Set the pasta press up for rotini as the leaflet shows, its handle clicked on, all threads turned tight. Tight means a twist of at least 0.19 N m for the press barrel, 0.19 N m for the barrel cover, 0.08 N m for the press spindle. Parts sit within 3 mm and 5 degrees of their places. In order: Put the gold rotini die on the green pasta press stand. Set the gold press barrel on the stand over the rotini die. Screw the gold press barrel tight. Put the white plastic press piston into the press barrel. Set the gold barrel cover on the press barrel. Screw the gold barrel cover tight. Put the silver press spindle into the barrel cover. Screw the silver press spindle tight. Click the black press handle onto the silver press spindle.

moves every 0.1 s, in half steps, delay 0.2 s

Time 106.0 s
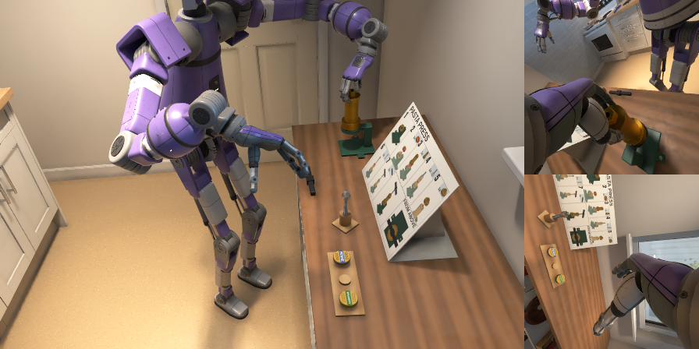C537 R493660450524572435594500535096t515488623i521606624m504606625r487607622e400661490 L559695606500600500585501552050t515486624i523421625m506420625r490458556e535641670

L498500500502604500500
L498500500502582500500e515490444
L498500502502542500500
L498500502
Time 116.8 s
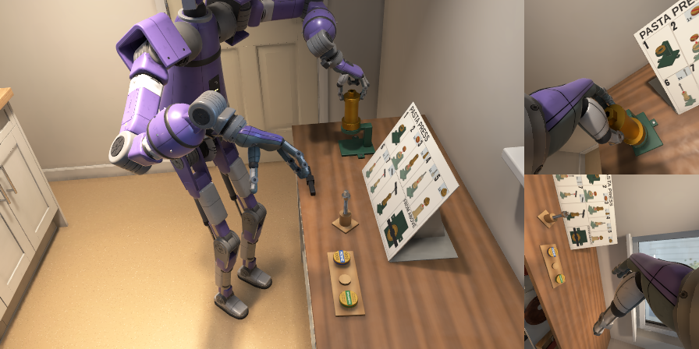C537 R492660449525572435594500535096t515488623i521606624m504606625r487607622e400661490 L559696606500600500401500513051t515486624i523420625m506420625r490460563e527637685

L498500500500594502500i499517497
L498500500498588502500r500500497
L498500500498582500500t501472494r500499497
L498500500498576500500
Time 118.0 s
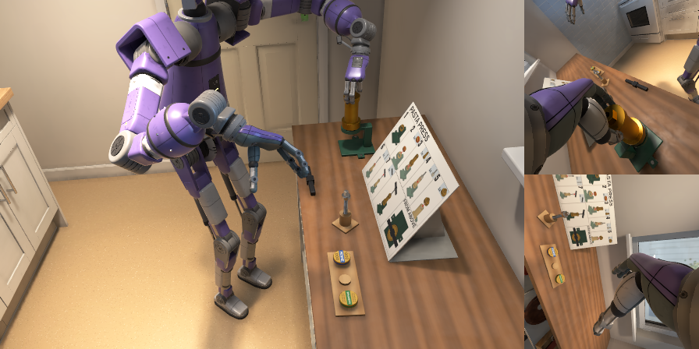C537 R492660450524572435594500535096t515488623i521606624m504606625r487607622e400661491 L559697606500600500558500582050t514486624i524421625m506421625r490457556e529636682

L498500500500602500500
L498500500502602500500t503470493i498515498
L498500500502602498500
L498500500502592498500e519498434
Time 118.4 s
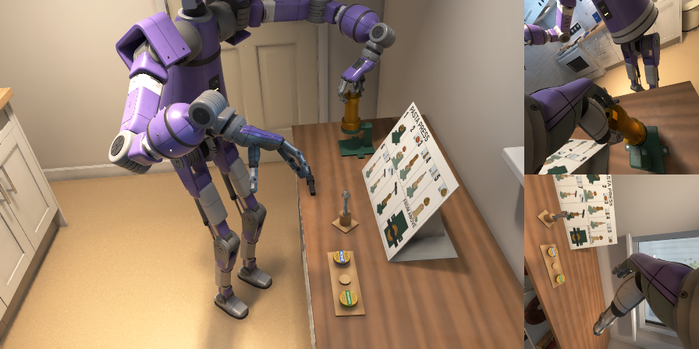C537 R493660450524572435594500535096t515488623i521606624m504606625r487607622e400661491 L559697606500600499596501528050t514487624i524421625m506421625r490457556e537638664

L500500500502552500500
hold
hold
hold
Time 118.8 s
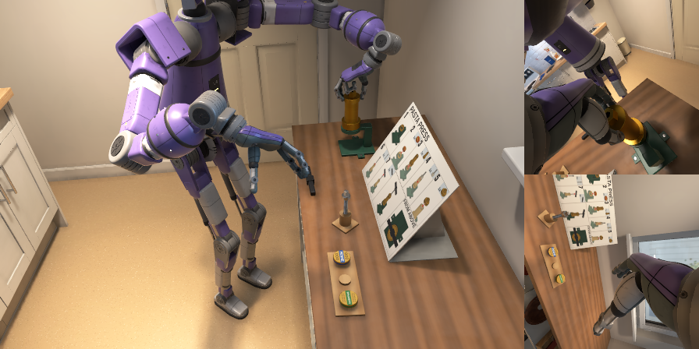C537 R492660449524572435594500535096t515488623i521606624m504606625r487607622e400661491 L559697606499600500599501486050t516487624i523421625m505422625r490457556e540638655

Lt500480497i499510499m501509498
L498500500500498500500t500495500i500502500m500502500
L498500500500496500500t500501500i500499500m500499500
L500500500500490500500t500501500i500498500m500499500
L500500500500456500500t500501500i500498500m500498500
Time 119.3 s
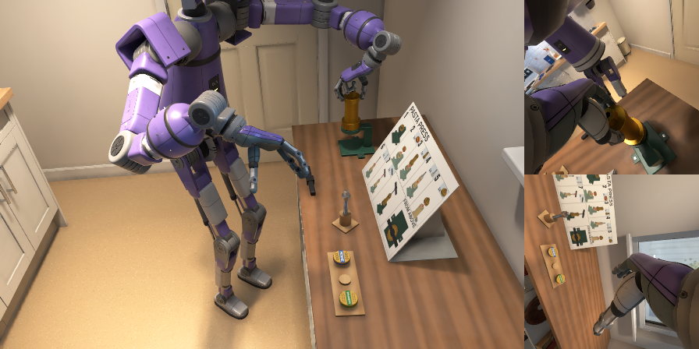C537 R492660450524572435594500535096t515488623i521606624m504606625r487607622e400661491 L558697606500600500599500488054t516489625i523420626m506421625r490457556e540638655

L500500502500416500500t500501500i500497500m500498500
L500500502500398500500t500505500i500495500m500494500r500501503e475494582
L500500502500394500500t500503500i500496500m500495500r500501505
L500500500498396500500t500501500r500501505
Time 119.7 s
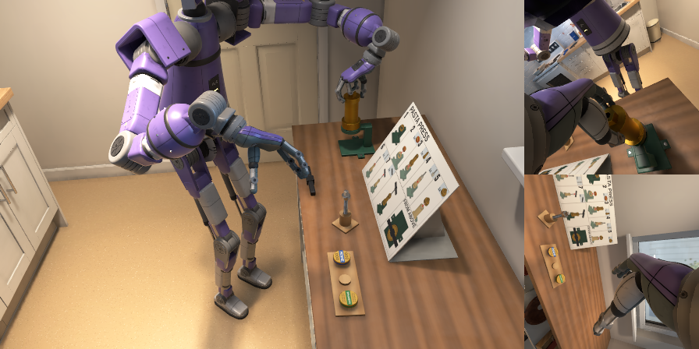C537 R492660450524572435594500535096t515488623i521606624m504606625r487607622e400661491 L558697606500600501588500548062t515493625i523416626m506416626r490458557e537638666

L500498500498396500500r500501506
L500498502498396500500r500501505
L500498500498398498500m501500500r500501504
L500500500498406498500
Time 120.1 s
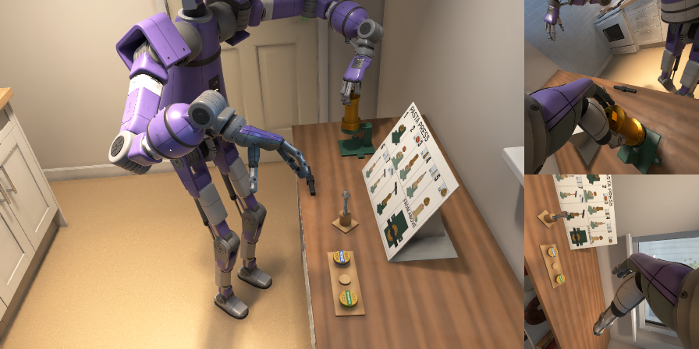C537 R492660450525572435594500535096t515488623i521606624m504606625r487607622e400661490 L559697606500600501528499596063t515493625i523415626m506414625r490459564e528635684

L500500500498416500500r500500501
L500500500500422500500
L498500498500426500500
L498498498498426500500
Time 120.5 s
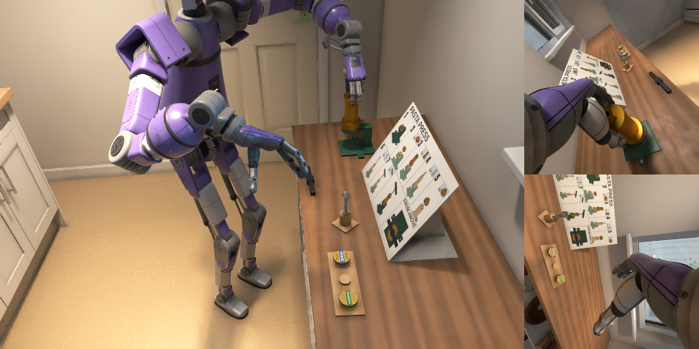C537 R492660450524572435594500535096t515488623i521606624m504606625r487607622e400661490 L559697606500600501473499596063t515492625i523415626m507415625r490460566e520632694

L500498500498422500500
L502500500500416500500
L502500498500412498500e526510472
L502500498500404498500
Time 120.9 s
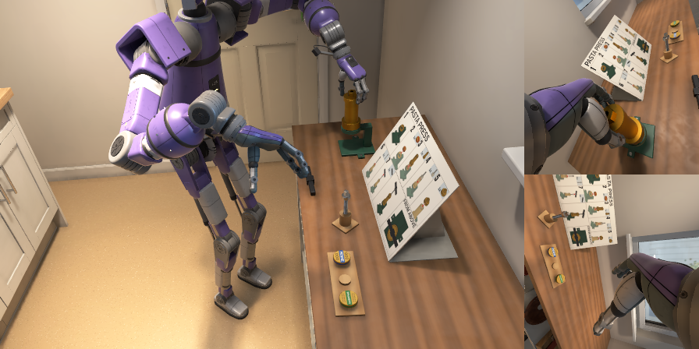C537 R492660450524572435594500535096t515488623i521606624m504606625r487607622e400661490 L558697606499600500424499565063t515492625i523415626m507415625r490460566e520633694

L504498498500396498500
L502502500500396500500
L500500500502406500500e545528419
L500500500502444500500
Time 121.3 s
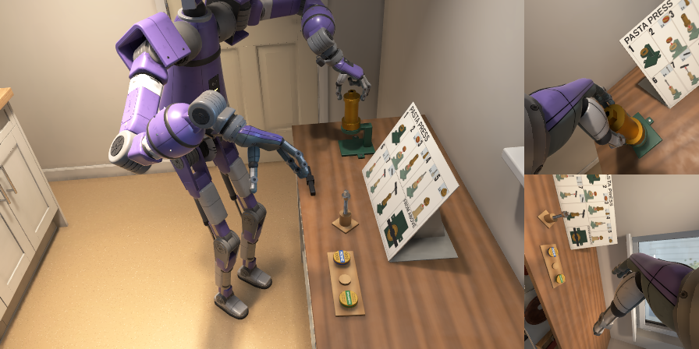C537 R492660450524572435594500535096t515488623i521606624m504606625r487607622e400661491 L559697606500600499400500496063t515492625i523415626m507415625r490460566e529638681

L500500500502482500500
hold
hold
Lt500497500i500503500m500503500
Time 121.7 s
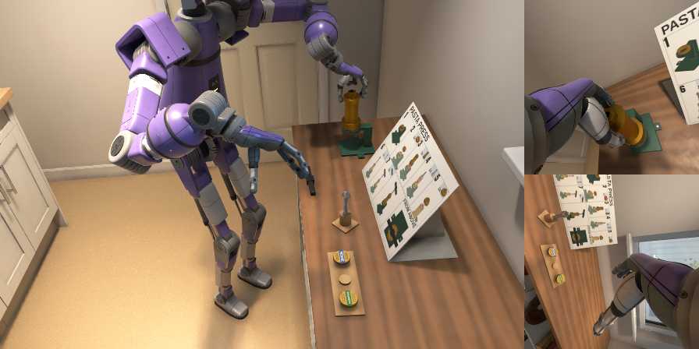C537 R492660450524572435594500535096t515488623i521606624m504606625r487607622e400661491 L559697606501600500404500471063t515492625i523415626m507415625r490460566e533640674

L500500500500502500500t500492500i500504500m500505500
L500500500t500491500i500504500m500505500
L500500500500502500500t500496500i500505500m500505500
L500500500500504500500t500502500i500501500m500501500
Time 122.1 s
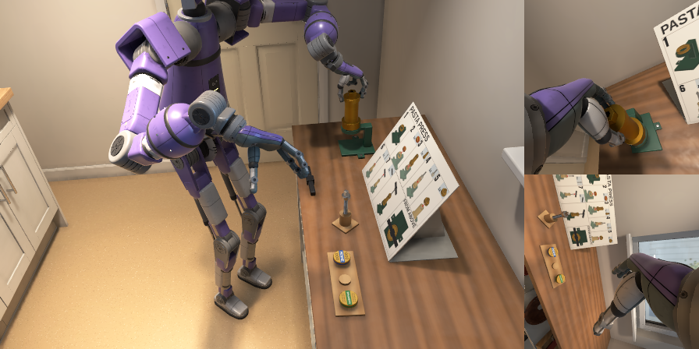C537 R492660450524572435594500535096t515488623i521606624m504606625r487607622e400661491 L559697606501600500404500472054t515487625i523418626m507418626r490460566e533640674

L500500500500510500500t500491499i500504500m500505499r500500499
L500500500500546502500t501479497i499509499m499510498r500500497
L500502500500586502500t502470493i499514498m499514496
L498500500500602500500t502472494r500500497
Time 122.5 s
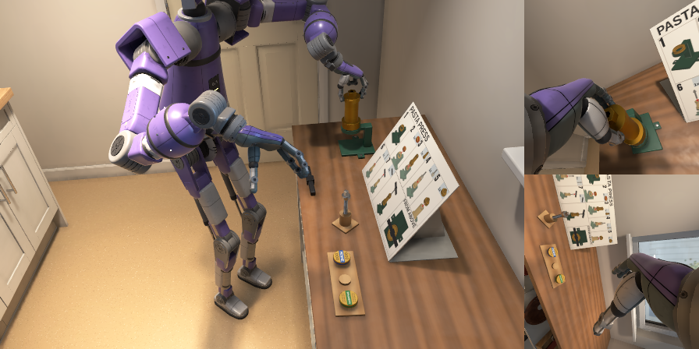C537 R492660449525572435594500535096t515488623i521606624m504606625r487607622e400661491 L559697606499600500400499497051t515486624i523420625m506420625r490459564e531639679

L498500500500604500500t502470493i499515498m500515496r500500497
L500500500498598500500
L498500500498586502500t501471493r500500497
L498500500498580502500
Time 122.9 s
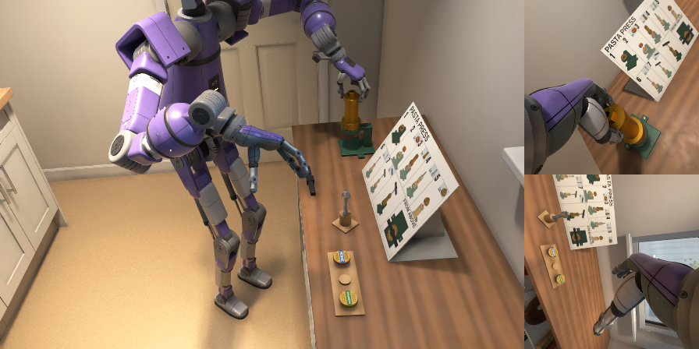C537 R492660450525572435594500535096t515488623i521606624m504606625r487607622e400661491 L559697606500600501420499560050t516485624i523419625m505420625r490459561e521633693

L500500500498576500500i499516497m501516496r500499497
L500500500500574500500
L500500498500574500500
L498500498500578500500i499515498r500499499
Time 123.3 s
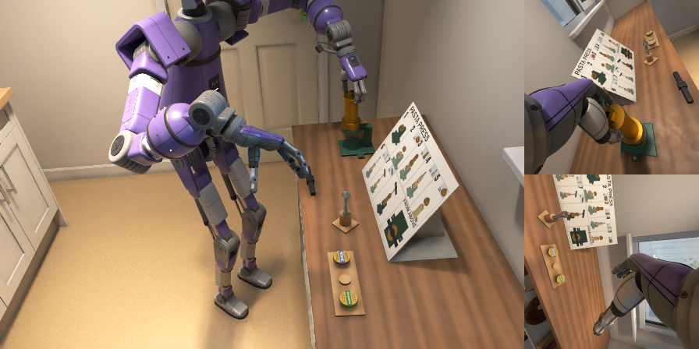C537 R492660450524572435594500535096t515488623i521606624m504606625r487607622e400661491 L559697606500600500467500594050t515485624i524420625m506420625r490459557e520632694

L498500500500582500500e531508463
L498500500500592500500
L498500498500602500500
L498500498500606500500
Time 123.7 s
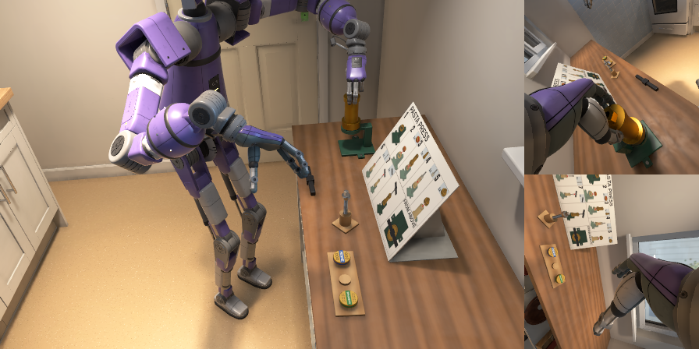C537 R492660450524572435594500535096t515488623i521606624m504606625r487607622e400661491 L559697606500600500528500596050t515485624i524420625m507420625r490458556e526634686

L498500500500608500500
L498500500500608500500e540508409
L498500500502606500500
L498500500502606498500
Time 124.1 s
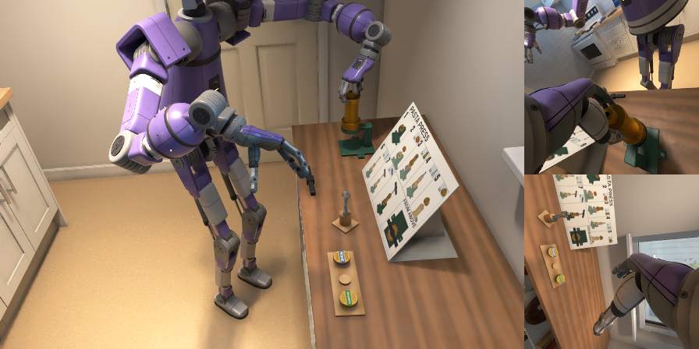C537 R493660450524572435594500535096t515488623i521606624m504606625r487607622e400661491 L559697606500600499589501545050t514486624i524421625m507421625r490458556e536638668

L498500500502604500500
L498498500502568500500
Lt503470493i498514498m499514497r500499499
L498500502500504498500
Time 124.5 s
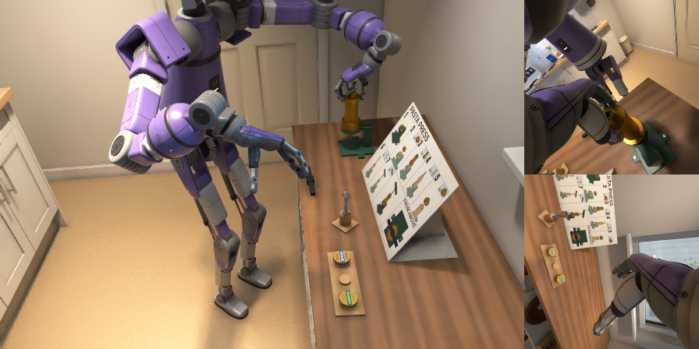C537 R493660449524572435594500535096t515488623i521606624m504606625r487607622e400661491 L559697606499600500598501480050t515486624i524421625m507421625r490458556e540639654

hold
hold
Lt502475496i499511499m500511498
L498500500502498500500t500490499i500504500m500504499e502492502
L498500500502496498500t500501500i500499500m500499500
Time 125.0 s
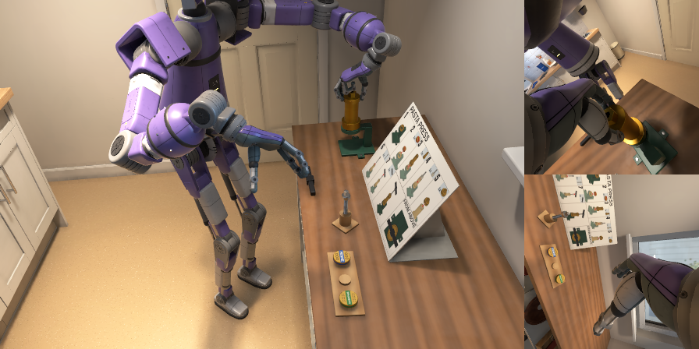C537 R492660450524572435594500535096t515488623i521606624m504606625r487607622e400661491 L559697606499600499597500477050t516486624i523421625m506422625r490457556e540639654

L500500500500488498500t500501500
L500500500500456498500t500501500i500498500m500498500
L500502502500420500500t500501500i500498500m500498500
L500500504500404500500t500504500i500495500m500495500r500501501
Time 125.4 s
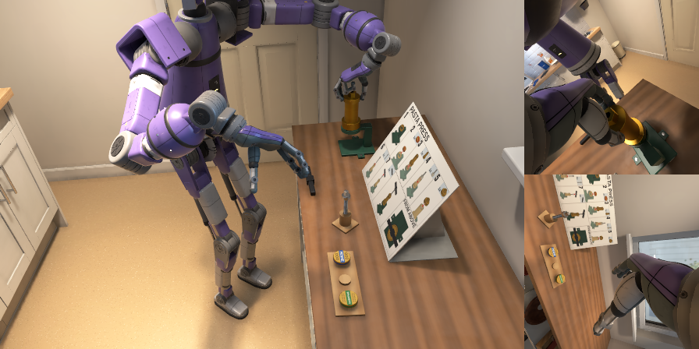C537 R492660449525572435594500535096t515488623i521606624m504606625r487607622e400661490 L558697606500600500599500486055t515490625i523420625m506420625r490457556e540638656

L500500502500402500500t500504500i500495500m500495500r500502505e473492578
L500500500500400500500t500502500i500497500r500503506
L500500500500400500500r500502506
L500502502498400500500t500499500r500501505
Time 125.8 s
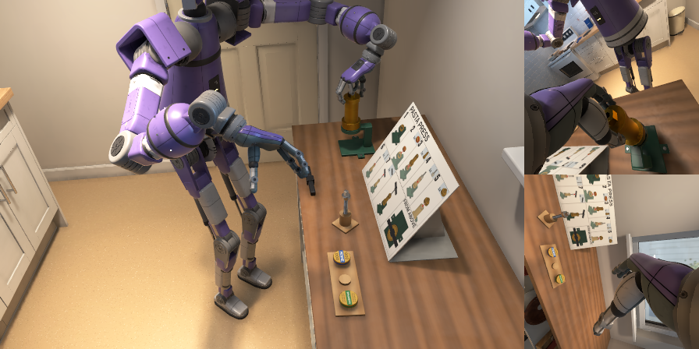C537 R492660450525572435594500535096t515488623i521606624m504606625r487607622e400661491 L559697606500600501579500562064t515493625i524414625m506415625r490459560e534637673

L502500502498400498500r500500504
L500498500500404498500
L498500500500408500500
L500500500498416500500r500500501
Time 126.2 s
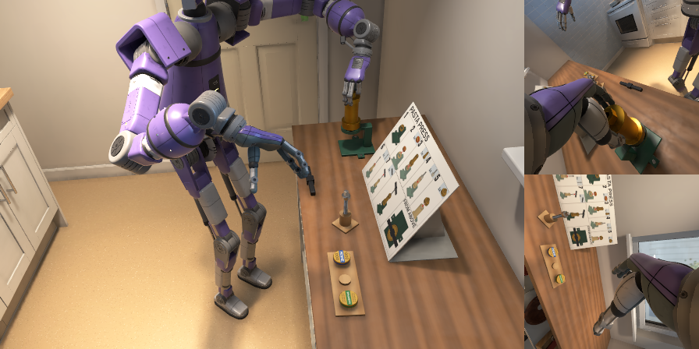C537 R492660450525572435594500535096t515488623i521606624m504606625r487607622e400661491 L559697606500600501525499597063t515493624i524414625m506414625r490460565e525634688

L500500500498422498500
L498500500498426500500
L498500498498426500500
L500500498500426500500
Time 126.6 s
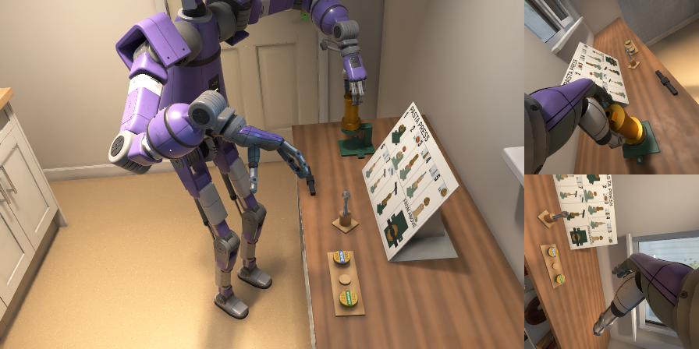C537 R492660450524572435594500535096t515488623i521606624m504606625r487607622e400661490 L558697606500600500457499590063t515492624i524414625m506414625r490460566e520632694

L502498498500422500500
L502498500500410498500e527510468
L502498500500404498500
L502498498500400498500
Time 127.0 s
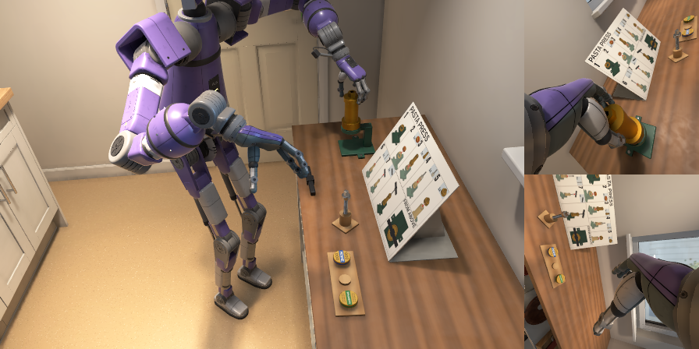C537 R492660450524572435594500535096t515488623i521606624m504606625r487607622e400661490 L558697606499600500413499549063t515492624i524414625m506414625r490460566e522633691

L502502500500418500500
L502500500502458500500
L500500500502488500500
hold
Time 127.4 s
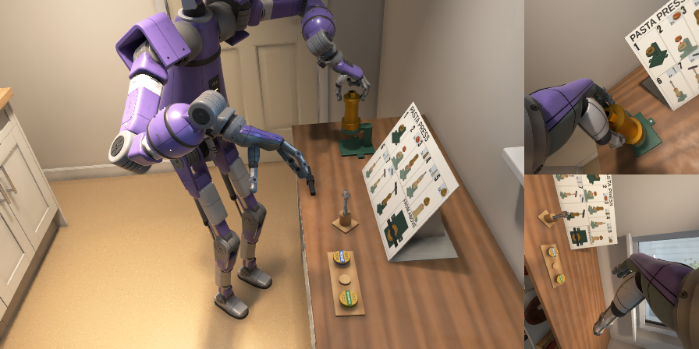C537 R492660449524572435594500535096t515488623i521606624m504606625r487607622e400661490 L559697606500600499400500498063t515492624i524414625m506414625r490460566e530638681

hold
Lt500495500i500505500m501505500
L500502500500502500500t500490500
L500500500500504500500t500495500i500505500m500505500
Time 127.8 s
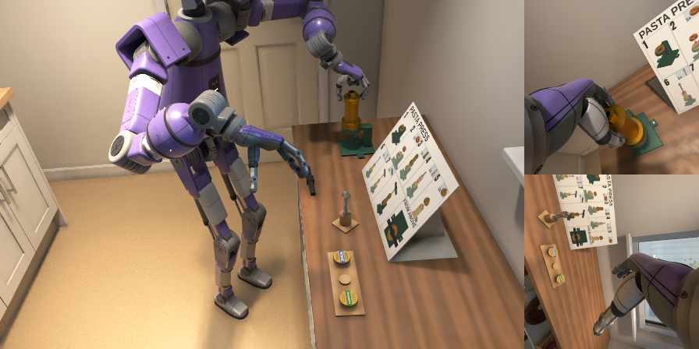C537 R492660450524572435594500535096t515488623i521606624m504606625r487607622e400661491 L559697606500600500400500496063t515492624i524415625m506415625r490460566e530638680

Lt500501500i500505500m500502500
L500500500500502500500t500495500i500503500m500503500
L498500500500510500500t500483498i499508499m500508498r500500497
L498500500500546502500t501472495i499512499m500513497
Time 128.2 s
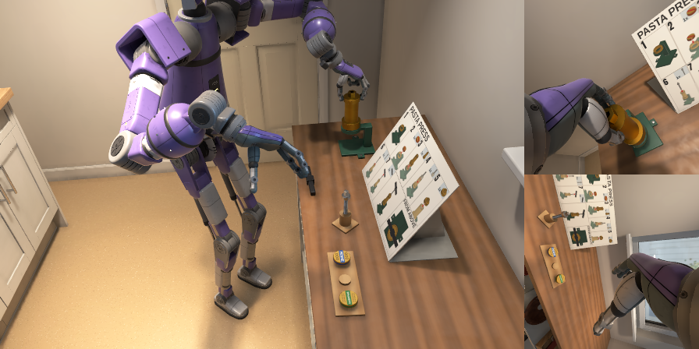C537 R492660450524572435594500535096t515488623i521606624m504606625r487607622e400661491 L559697606501600500400501498054t515488625i524419626m506419626r490460566e530638681

L498502500500584502500t501472494i499514498m500514496r500500497
L498500502500598500500t502471493i499516498m500516496r500500497
L498502502500598500500r500500497
L498502500498590502500r500500497
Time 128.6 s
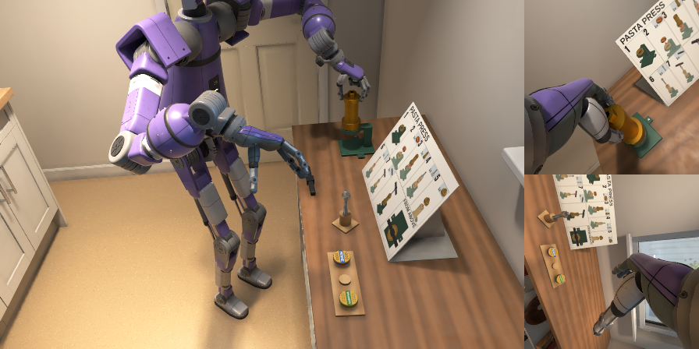C537 R492660450525572435594500535096t515488623i521606624m504606625r487607622e400661491 L558697606500600501412500547050t515485624i524420625m506419625r490460562e523634691

L500500500498578502500r500500497
L500500500500574500500
L500500500500574500500r500499498
L500500500500574500500
